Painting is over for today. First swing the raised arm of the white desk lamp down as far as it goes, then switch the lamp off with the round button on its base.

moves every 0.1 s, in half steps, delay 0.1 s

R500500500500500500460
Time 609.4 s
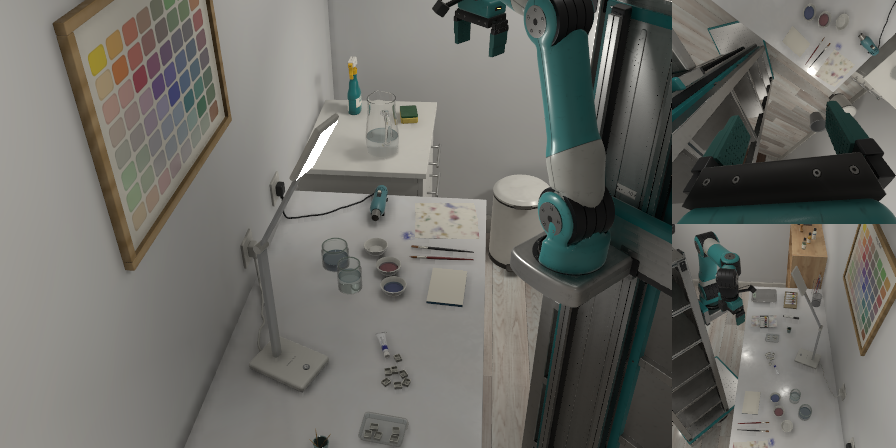C535 R566650623500600500443500582094e586609551

R487500495502498499460
R467500487504496498460
R441498476506494499460
R422498469509492500460e491494473
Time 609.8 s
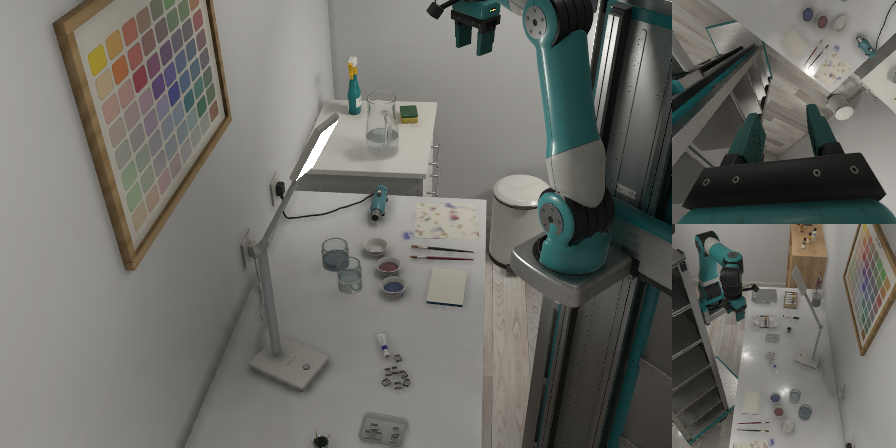C535 R562650621501600502442499581041e585609550

R409498460510490502470e492492470
R404500454510490502500
R395498449511488504500
R397500448510488506500
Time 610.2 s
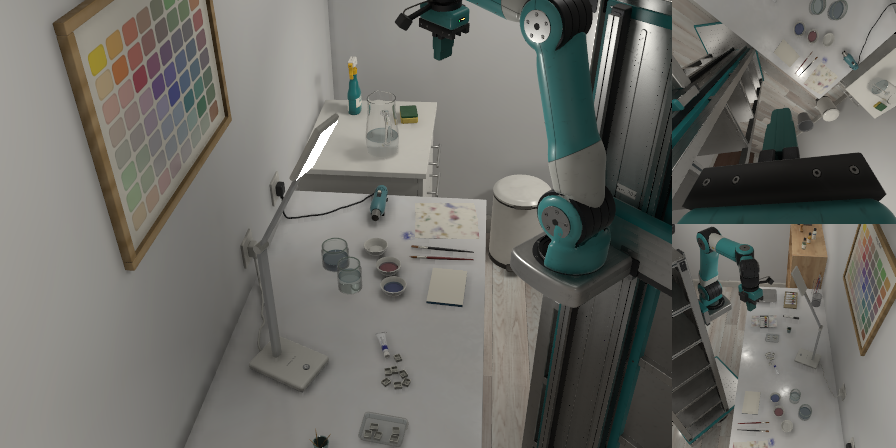C535 R543650613500600509436493577000e583608544

R399498445508488507500
R399498440508490507500
R401500439507490510500
R404498436505488511500
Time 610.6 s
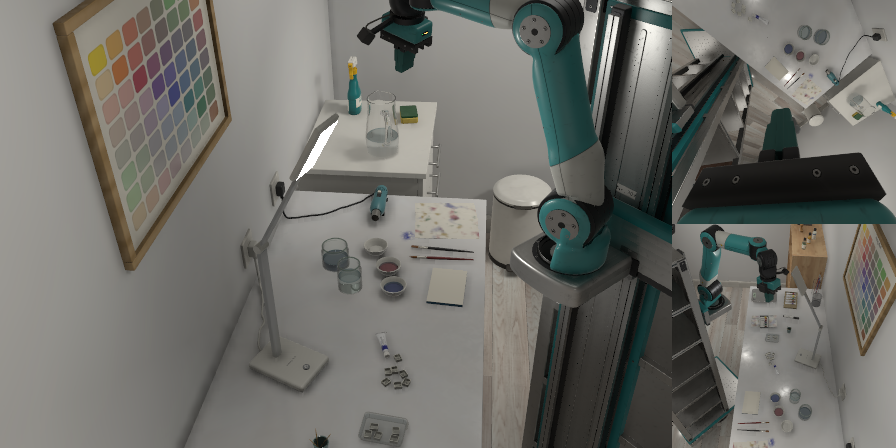C535 R522651601495599515431486571000e579608540

R406498431504488512500
R407498428503488510500
R411498423501486511500
R411500423501486511500
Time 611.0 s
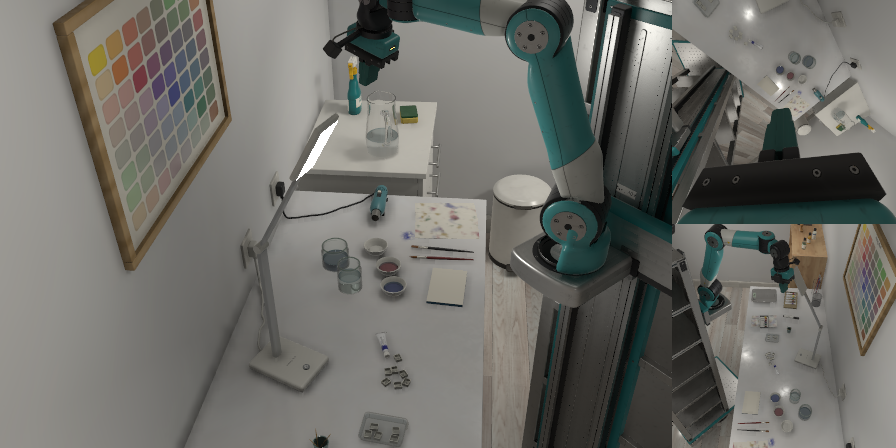C535 R502650587487598517426479564000e574609538

R416502419501488511500
R417504414499488512500
R430506416499488512500
R442508424498488510500
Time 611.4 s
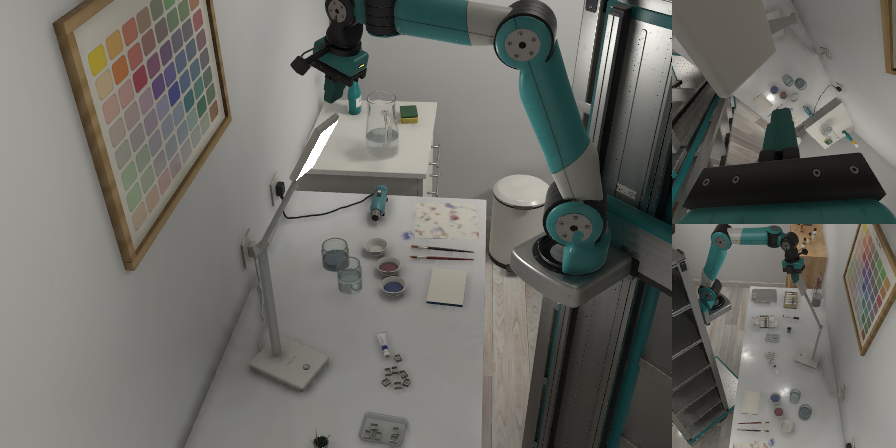C535 R485651570478596516423473557000e568610535

R454508434499490507500
R465506446498492505500
R474506461
R485504474497496504500
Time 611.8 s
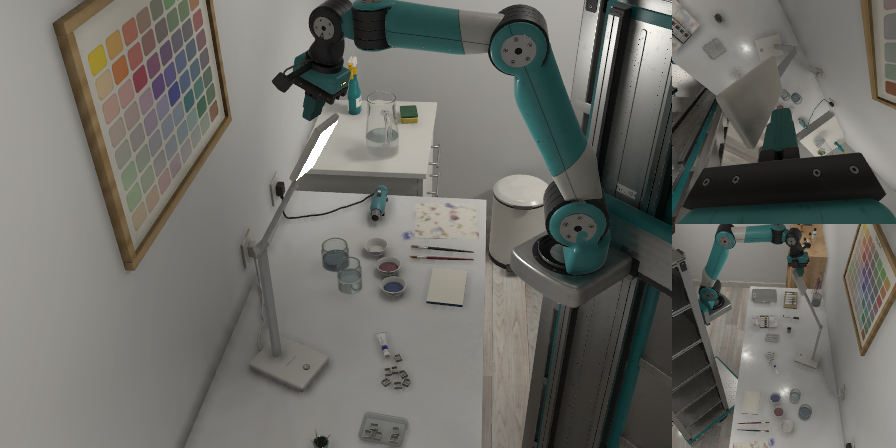C535 R476653557473595514420470552000e565611532

R492502484499498503500
hold
R499500498
hold
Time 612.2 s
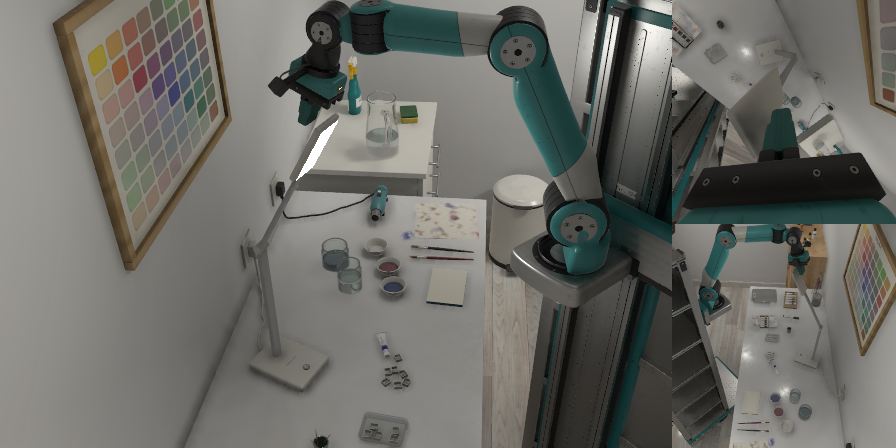C535 R474653554472595513420469552000e564611531

hold
R505502497499500498500
R513510491498498496500
R522518485497496495500
R529522481499496494500
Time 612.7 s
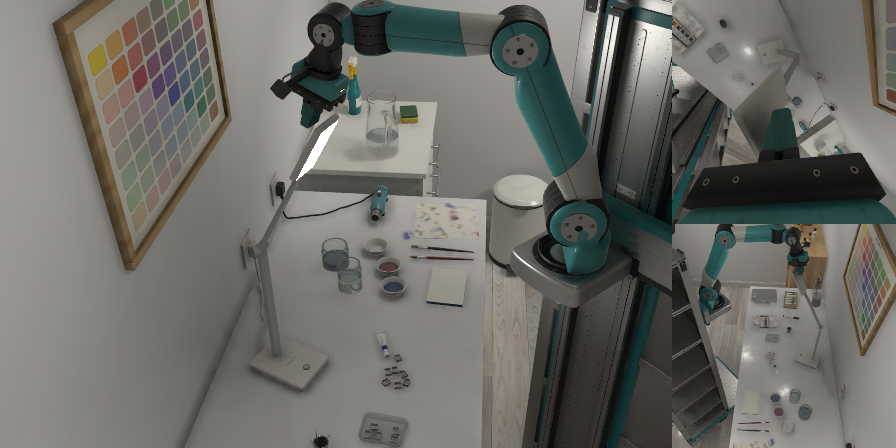C535 R476655553473595512419471551000e565611531

R536532478497496490500
R545540473496494488500
R551554468494494487500
R556562464495494489500
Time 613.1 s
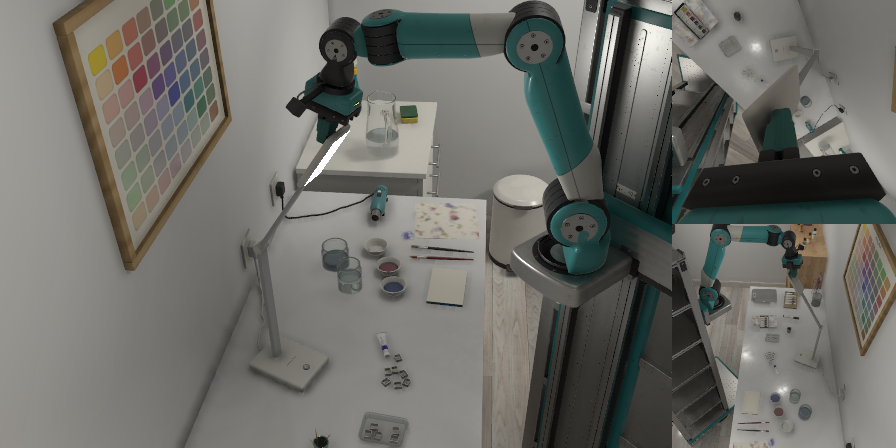C535 R484662548479597509416477549000e570609529

R559572462495492489500
R557574465495492489500
R555578466495492489500
R551580468493492490500
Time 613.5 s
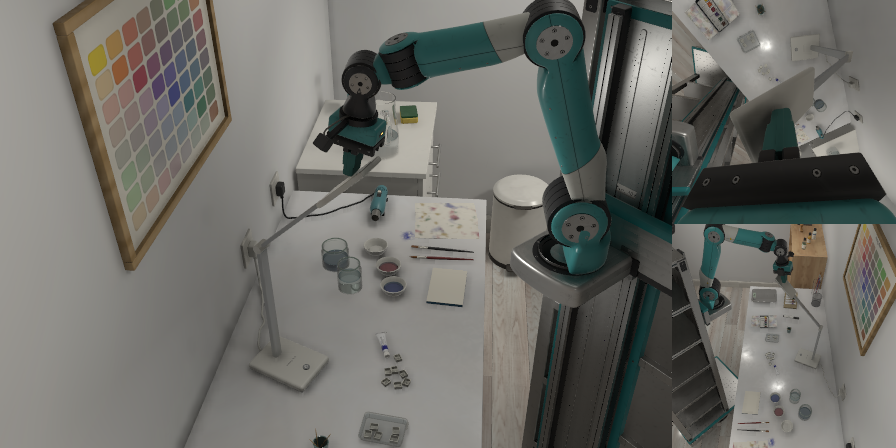C535 R497679540487599504412486545000e578607528

R546580471494492492500
R543584474494494492500
R539588474495492494500
R536588478495492494500
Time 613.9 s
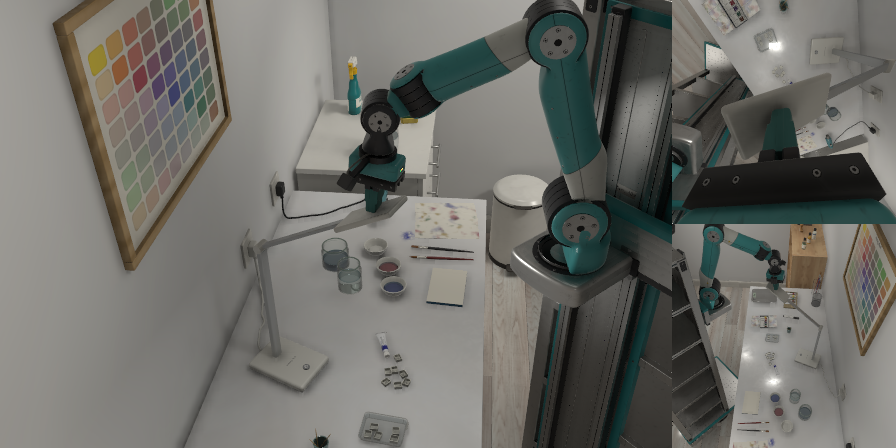C535 R506696534492600499409493540000e577607528

R532590480495492494500
R528592484493494495500
R524594486494494496500
R519594488495494498500
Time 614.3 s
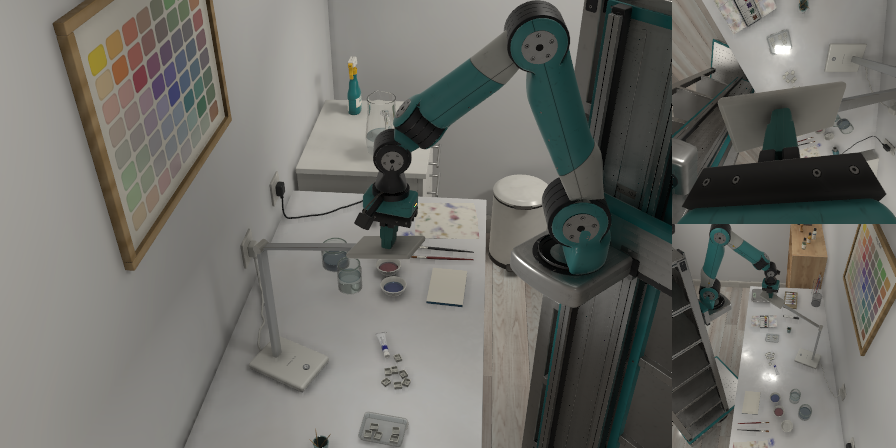C535 R511713531495600495407497536000e571609528

R515590490495494498500
R512578492495496498500
R509562496497496499500
R505548497
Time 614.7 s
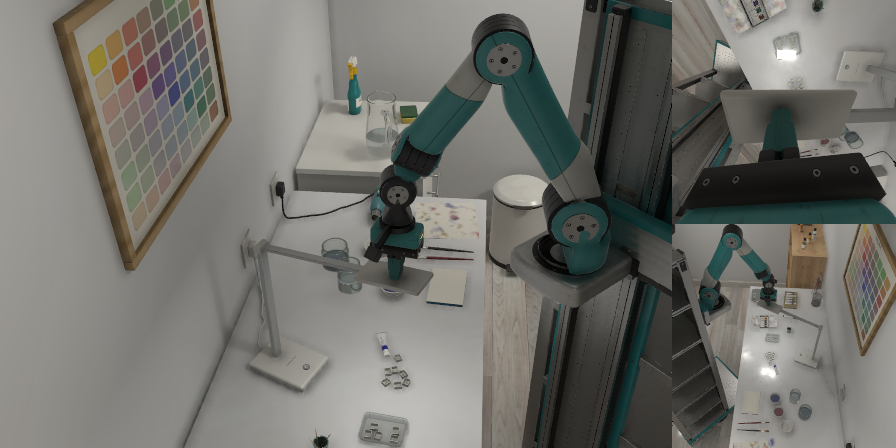C535 R514730529497600491406500533000e558614530

R504534498498498501500
R502522499
R500512500
hold
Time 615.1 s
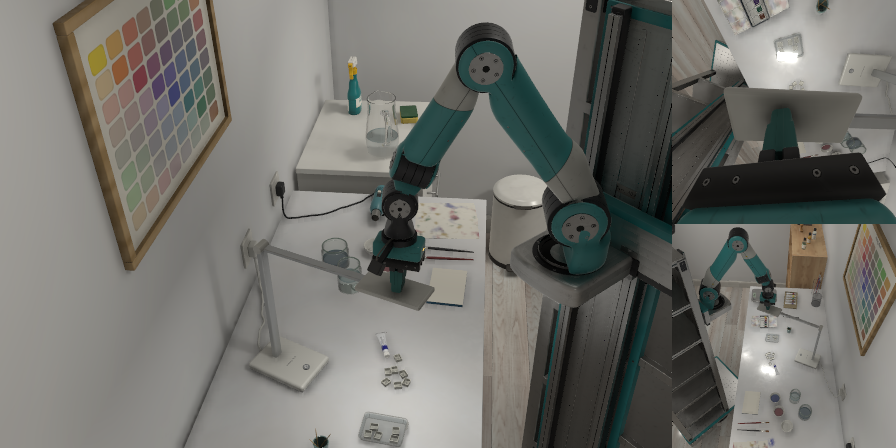C535 R515737529496599490405500532000e552618531

hold
R500500500
R500504500
R502508499
R502510499
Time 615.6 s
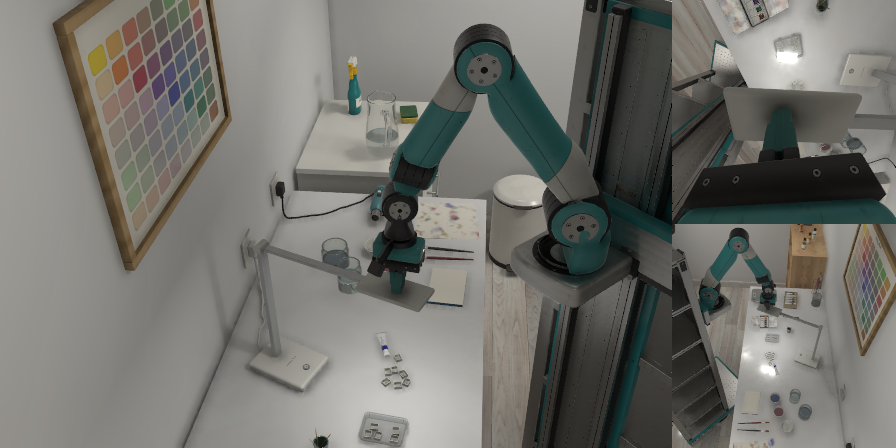C535 R515738529496599491405500532000e551618531

R502510499
R500512500
R500512500
R500510500
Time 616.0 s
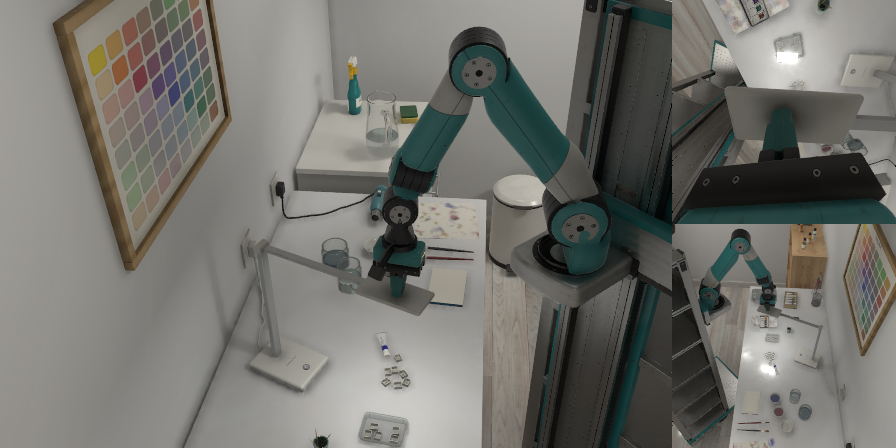C535 R515740529496599491405500532000e549619531

R500500500
hold
hold
hold
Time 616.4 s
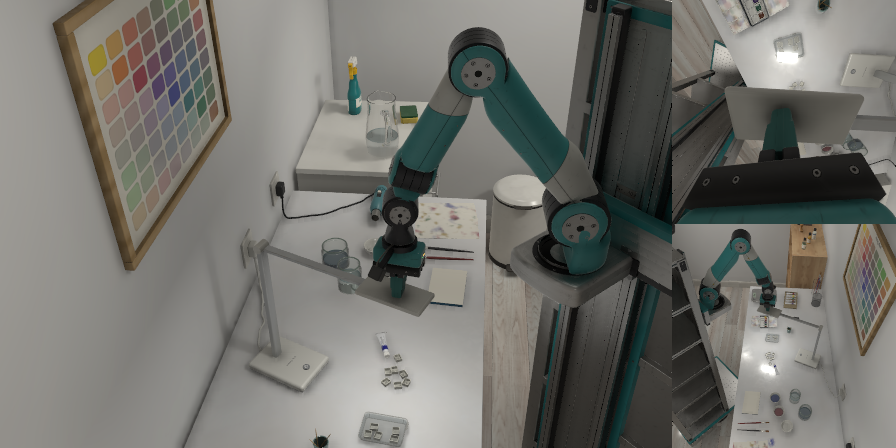C535 R515740529496599491405500532000e549619531

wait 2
R489492514499498503500
R478486528500496504500
R464478549502494508500
R455476562501494511500
R443484579502492513500
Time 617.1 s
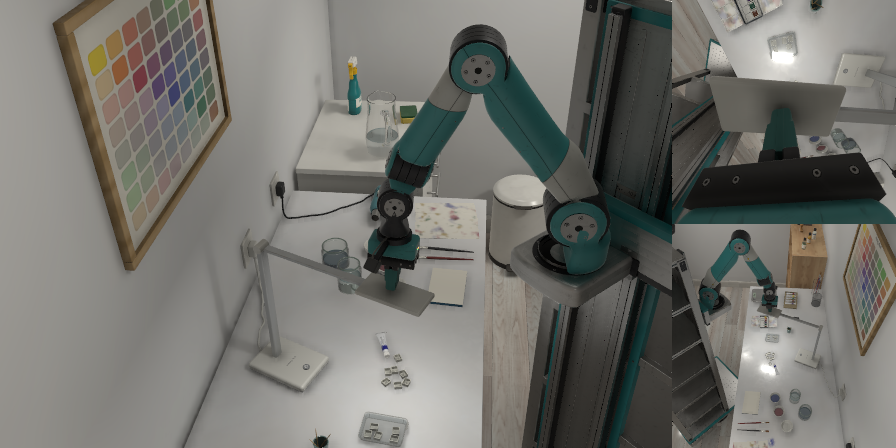C535 R511738534494599491405497530000e550619534

R440502587503492514500
R440526587503490514500
R448546584503492514500
R452564579503492514500
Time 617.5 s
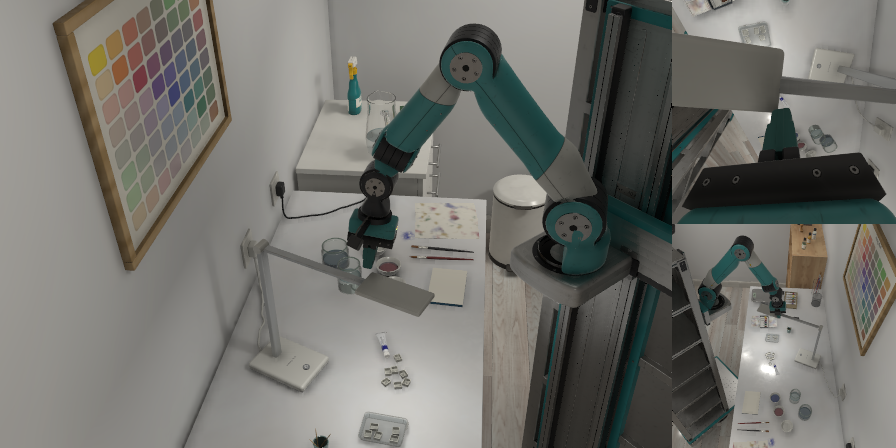C535 R499738551485598491404487524000e547623544

R459572576503492514500
R461580570503492514500
R461586557504492513500
R461590535504492512500
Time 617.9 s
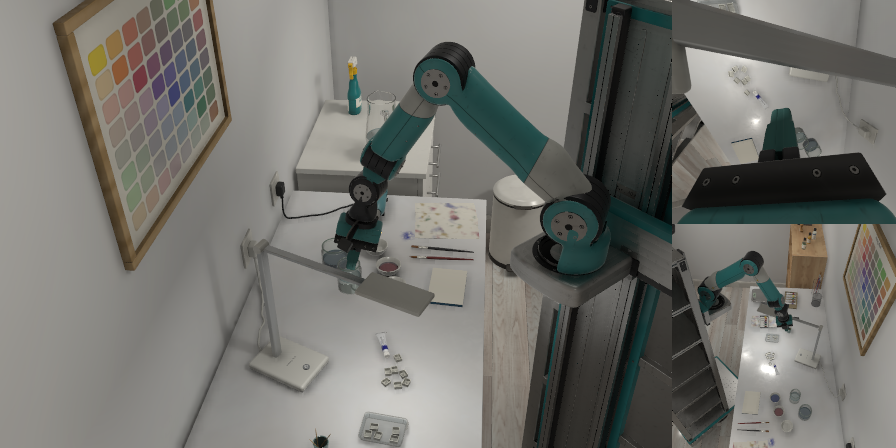C535 R490752567476597491404478518000e537636557

R457598517504492512500
R454602502504492512500
R454604496505492511500
R451602491506492513500
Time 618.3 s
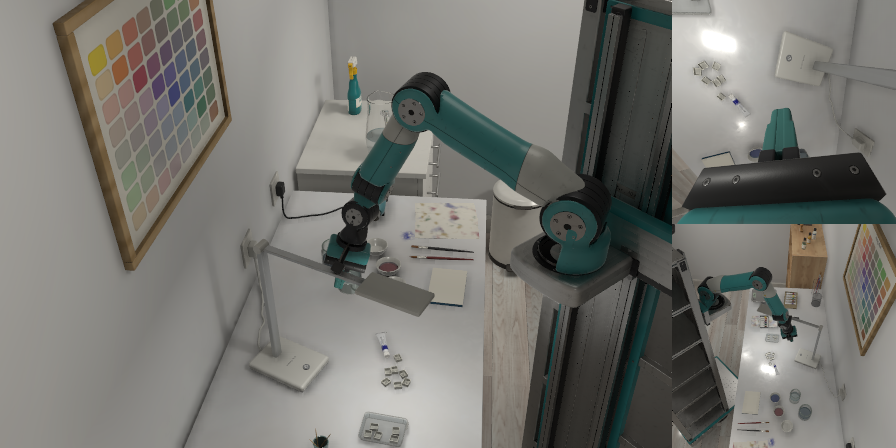C535 R480774572469595492405469510000e526659564

R450600489504490513500
R451600486504490513500
R452598484504492513500
R454598478505492515500
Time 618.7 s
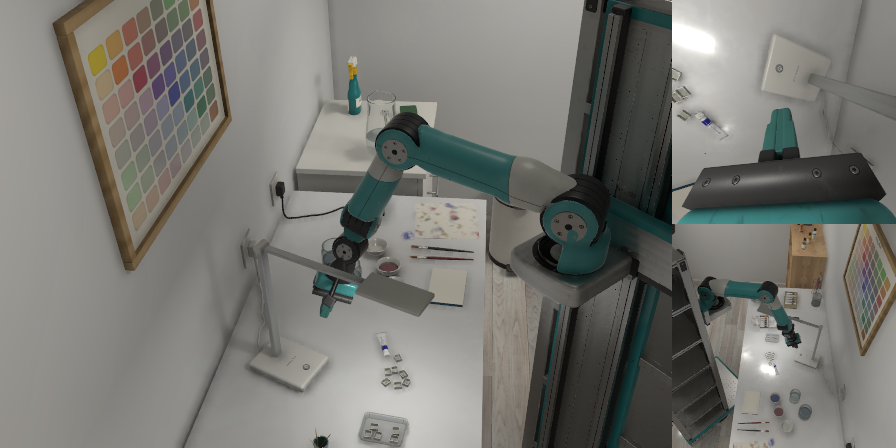C535 R471793571462592493407462504000e520675564

R455600477505490515500
R460592477505492515500
R465578479506494513500
R473564482505494511500
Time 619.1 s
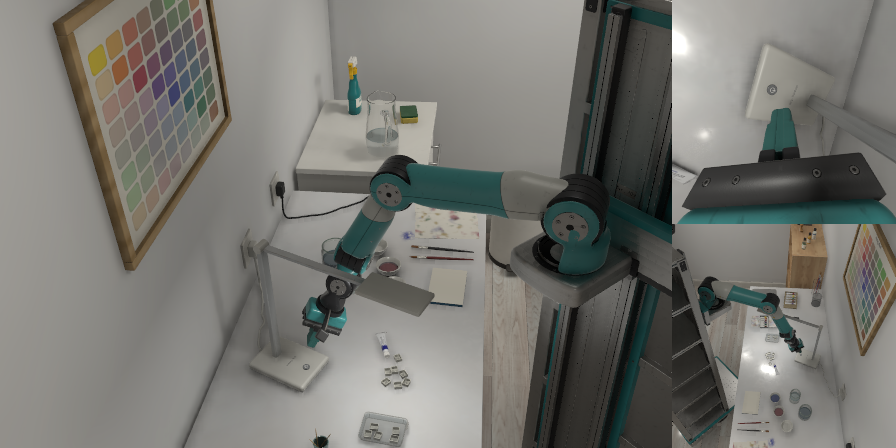C535 R462812567454588493412453497000e517698561

R480550486504494509500
R488534488502496508500
R493524490
R496510496502500504500
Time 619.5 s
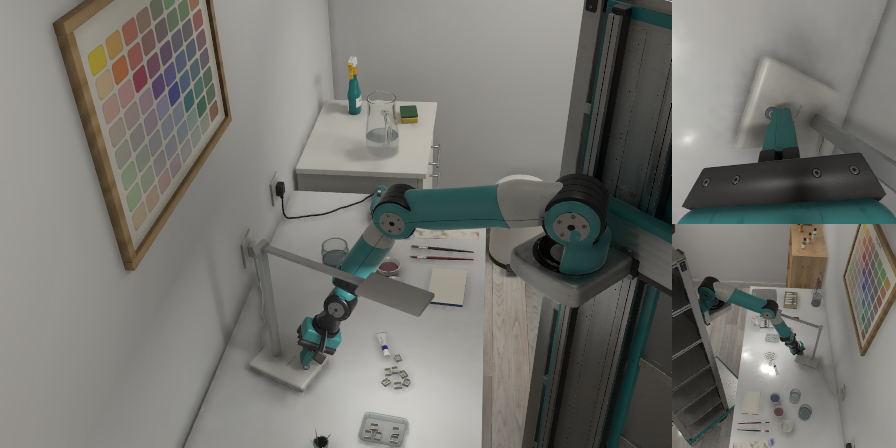C535 R457823564448585494415448492000e518712558

R497502499
R502500499500500500500
hold
hold
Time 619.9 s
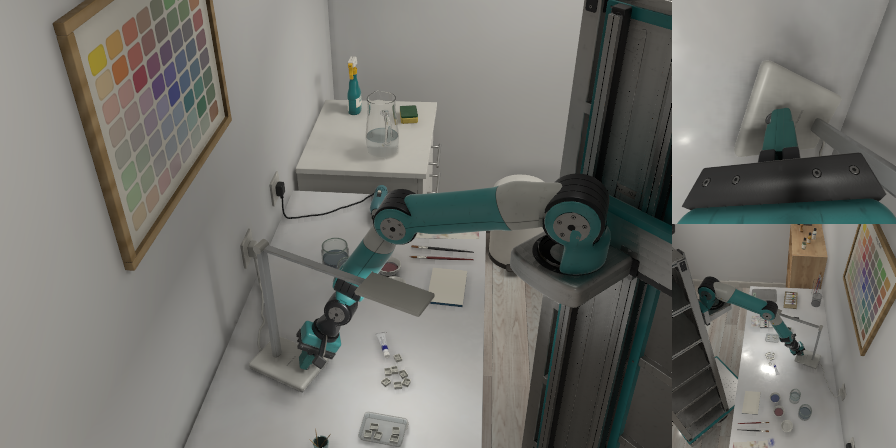C535 R457825564447585494416447491000e518713558

R500500500
R500504500
R501508502
R501512502
R501512502
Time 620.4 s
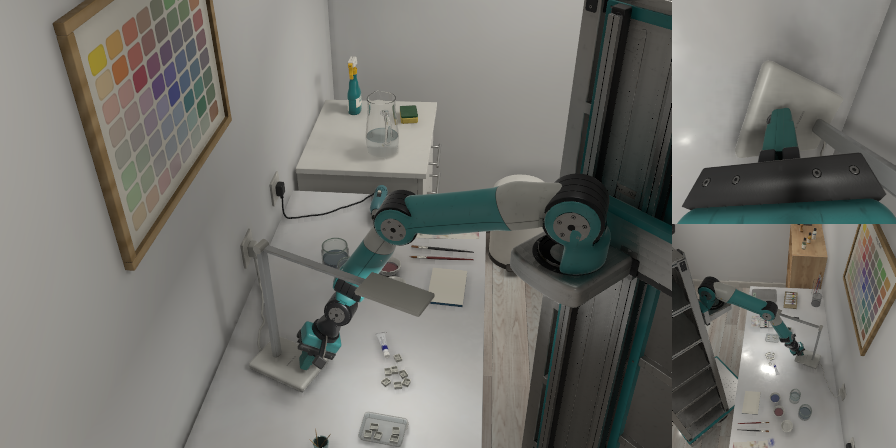C535 R457826564447585494416447491000e518714558

R500510500
R500508500
R500512500
R500500500
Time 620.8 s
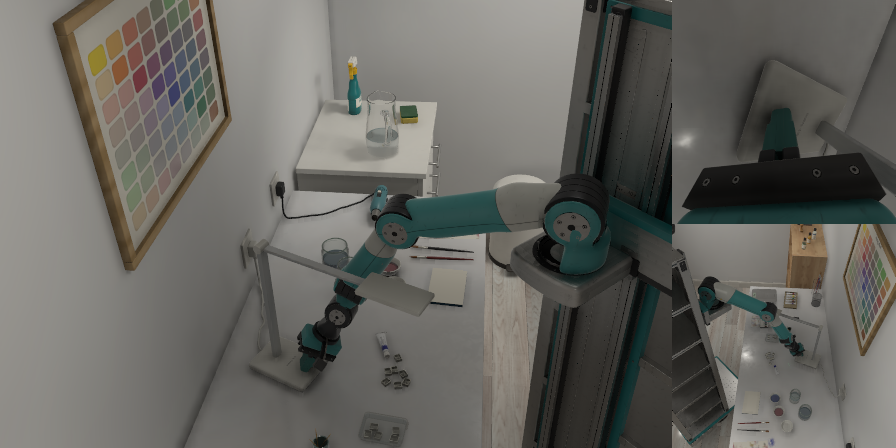C535 R457827564447585494416447491000e519717558

hold
hold
hold
hold
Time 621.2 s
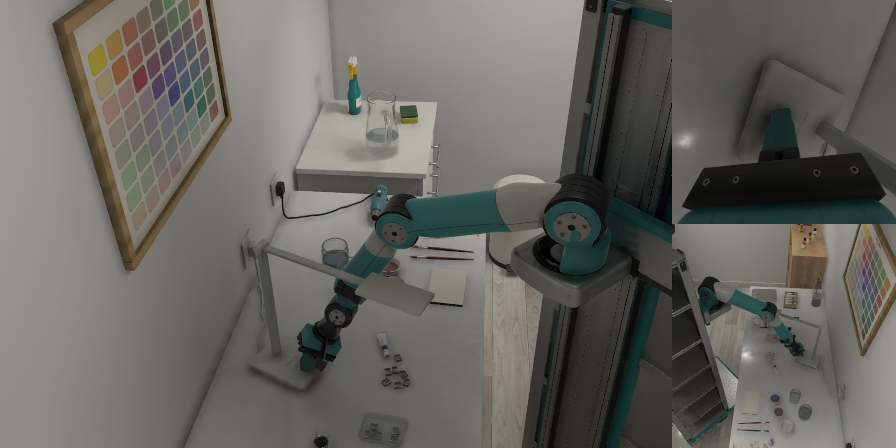C535 R457827564447585494416447491000e519716558

hold
R503484501
R504466503499502498500
R513444509497504495500
R523430515496506488540
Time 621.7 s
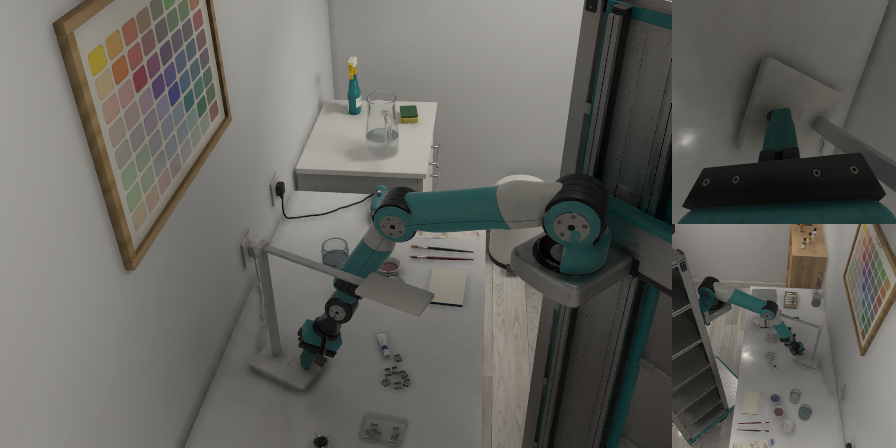C535 R458823564448585494415448492000e518712558

R534414519496508487540
R538410519495508485540
R543406519493510486540
R544406516494510487540
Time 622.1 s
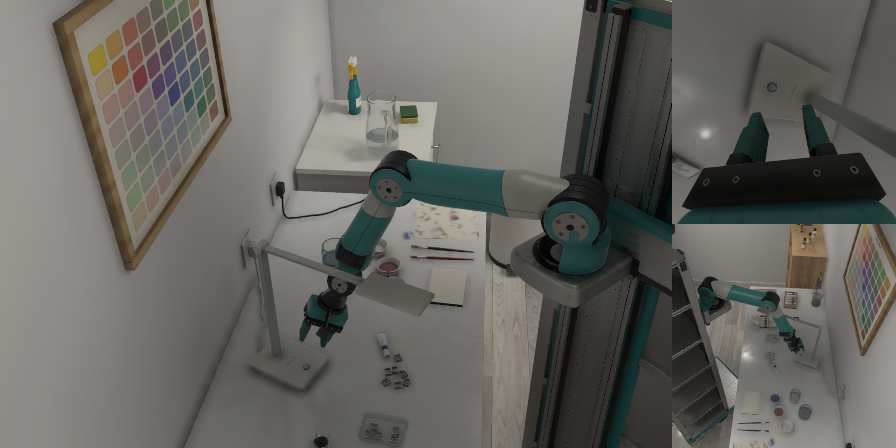C535 R465806568456589494410456499055e517693562

R542416513496508488529
R534430510497506490500
R524448508496504493500
R517464503497502495500
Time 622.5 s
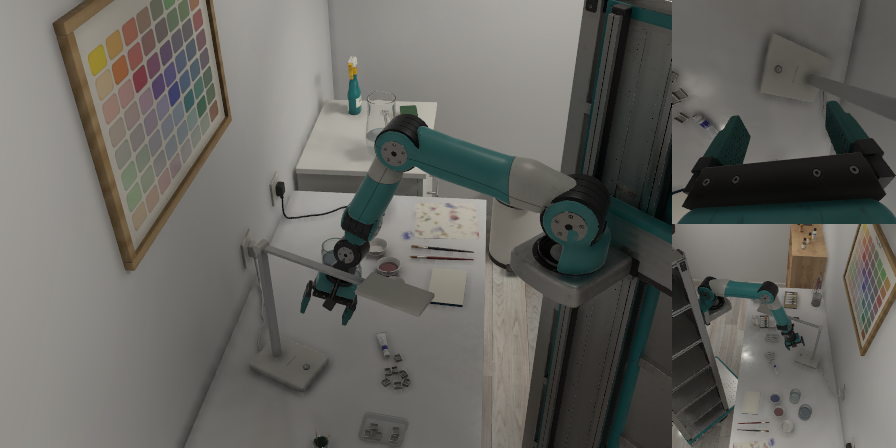C535 R473789571462592494408462505094e520673564

R509482500
hold
hold
hold
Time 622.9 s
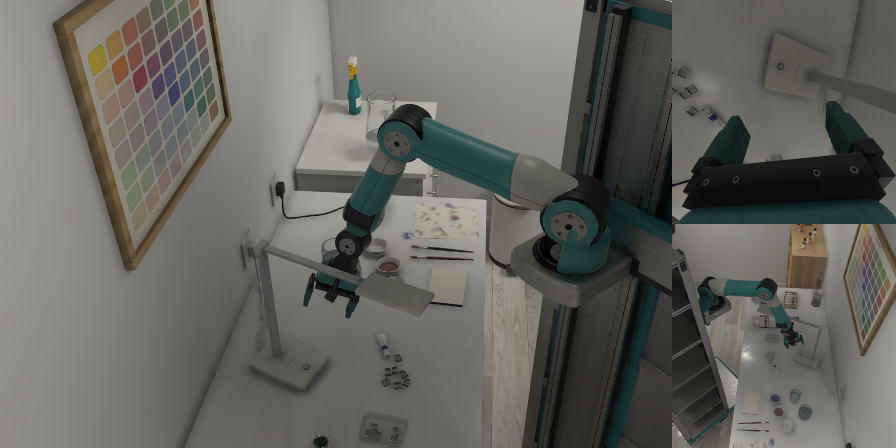C535 R474786571463593493407464506094e522668564

hold
hold
hold
hold
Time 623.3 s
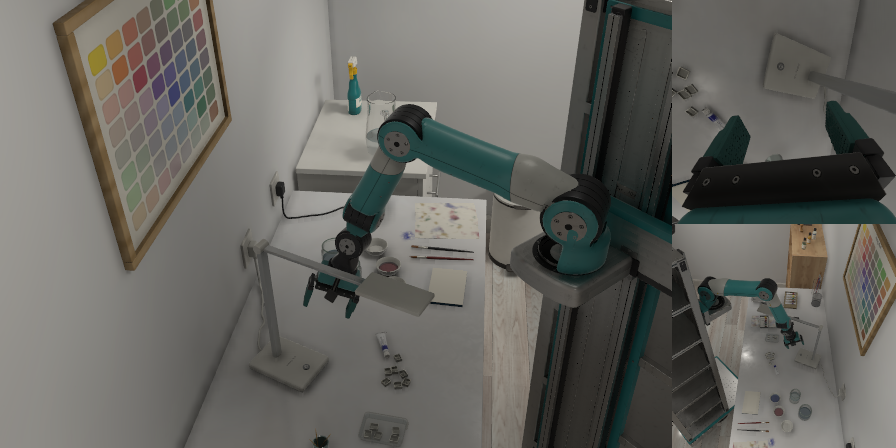C535 R474786571463593493407464506094e522668564

hold
hold
hold
hold
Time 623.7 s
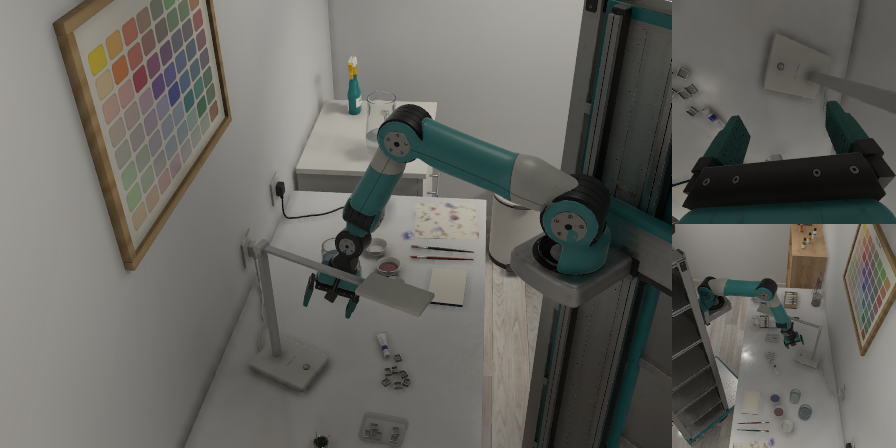C535 R474786571463593493407464506094e522668564

done
